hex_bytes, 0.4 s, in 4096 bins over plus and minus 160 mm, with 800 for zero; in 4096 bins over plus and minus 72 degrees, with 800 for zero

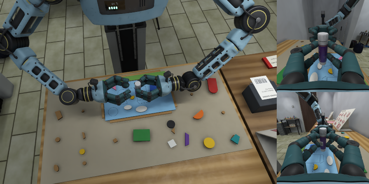R -61 654 399, 99 1 16, 16 1 -99, 33, tips 19 -25 132, 19 25 131, -19 25 131, -19 -25 131. L -14 674 406, -99 0 -16, -16 -1 99, 16, tips 19 16 130, 19 -16 130, -19 -16 130, -19 16 130. Base. Camera 805, -2 86 50, 100 2 0

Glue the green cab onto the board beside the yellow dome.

7FD7FF973800800800B268008008008008008008008008008008008008007FF7FC800800800FDC800800800800800800800800800800800800800800800
